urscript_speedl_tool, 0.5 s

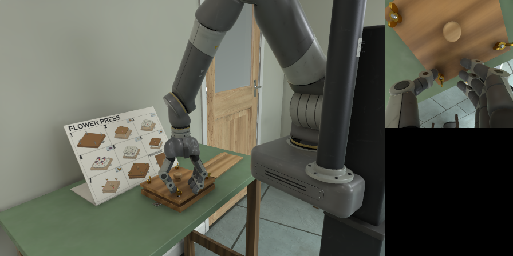R -44 407 756, 0 100 0, 96 0 28, 45, tips 0 -36 176, 30 33 178, 0 33 178, -30 32 178. Base. Camera 1279, -1 27 96, 100 3 0

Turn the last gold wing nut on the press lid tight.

speedl(in_tool([-0.036, 0.069, 0.000, 0.00, 0.00, 0.00]), a=5)
rq_move(182)
set_thumb([0.000, 0.003, 0.001])
set_index([0.000, 0.000, 0.000])
set_middle([0.000, 0.000, 0.000])
set_ring([0.000, 0.000, 0.000])
set_base([0.000, 0.000, 0.000])
